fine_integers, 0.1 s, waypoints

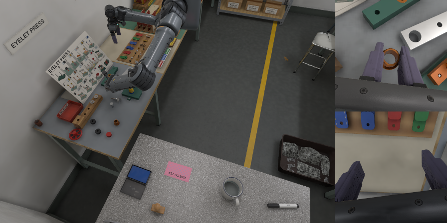R 517 -138 936, 0 0 -100, 0 100 0, 94. L 459 288 869, 37 -60 -71, -85 -52 0, 26. Base. Camera -63 1172 1919, 9 -55 -83, -99 -12 -4
51695,-13826,93564,1,31413,5,9400,45887,28824,86903,22691,-12802,9391,2628,0,0,0

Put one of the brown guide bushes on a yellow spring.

51651,-13814,93568,3,31415,-1,9400,42340,29087,93502,22639,-12855,9356,1825,12,21,-2
